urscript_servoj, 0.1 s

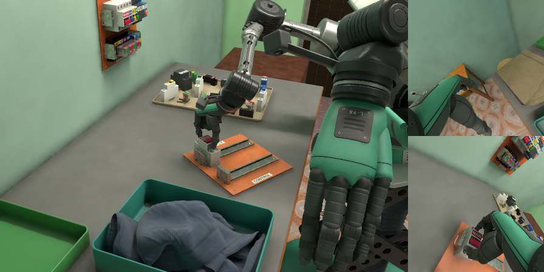R joints 119 10 -109 90 80 -101 134, 533 -22 74, -1 0 -100, 53 -85 0, 27, tips 14 17 125, 15 73 126, 6 45 66, -10 42 59, -22 41 53. L joints 129 78 -79 85 54 -111 55, 471 577 327, -1 1 -100, -42 -91 -1, 96, tips 15 12 123, 21 -106 124, 4 -106 125, -13 -107 122, -28 -104 102. Torso joints 167. Base. Camera 641 903 628, -9 -86 -50, -100 8 4
servoj([2.0779, 0.1676, -1.8948, 1.5682, 1.4016, -1.7646, 2.3435]) # right
rq_move(184) # right
set_thumb([0.014, 0.017, 0.125]) # right
set_index([0.015, 0.073, 0.126]) # right
set_middle([0.006, 0.045, 0.066]) # right
set_ring([-0.010, 0.042, 0.059]) # right
set_little([-0.022, 0.041, 0.053]) # right
servoj([2.2578, 1.3564, -1.3729, 1.4911, 0.9496, -1.9385, 0.9536]) # left
rq_move(0) # left
set_thumb([0.015, 0.012, 0.123]) # left
set_index([0.021, -0.106, 0.124]) # left
set_middle([0.004, -0.106, 0.125]) # left
set_ring([-0.013, -0.107, 0.122]) # left
set_little([-0.028, -0.104, 0.102]) # left
set_torso([0.167])
set_base([0.000, 0.000, 0.0000])

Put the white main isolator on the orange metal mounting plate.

servoj([2.1096, 0.1715, -1.8935, 1.5754, 1.4265, -1.7683, 2.3324]) # right
rq_move(180) # right
set_thumb([0.014, 0.017, 0.124]) # right
set_index([0.015, 0.074, 0.125]) # right
set_ring([-0.010, 0.042, 0.058]) # right
set_little([-0.021, 0.041, 0.053]) # right
servoj([2.2581, 1.3575, -1.3726, 1.4923, 0.9498, -1.9390, 0.9536]) # left
set_base([0.000, 0.000, 0.0002])
